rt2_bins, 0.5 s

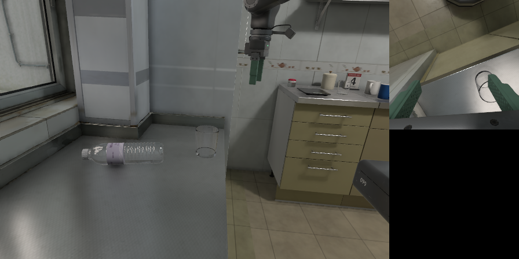R 448 -306 257, 0 1 -100, 30 95 1, 96. Camera 572 535 362, 8 -94 -33, -99 -10 4

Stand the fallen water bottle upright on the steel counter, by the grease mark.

0 171 148 119 130 128 54 32
